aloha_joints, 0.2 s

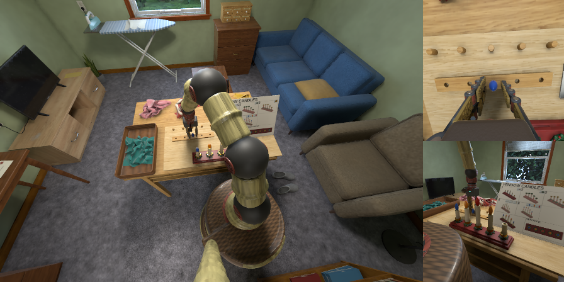R joints -2 27 34 84 0 34 21, 624 18 53, 0 0 -100, -34 -94 0, 38. Torso joints 249. Camera 40 161 925, 46 -24 -86, -45 -89 0
[-0.027, 0.478, 0.592, 1.466, 0.007, 0.600, 0.365, 0.29, 0.249]

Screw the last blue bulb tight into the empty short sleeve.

[-0.028, 0.479, 0.591, 1.465, 0.007, 0.602, 0.366, 0.07, 0.249]
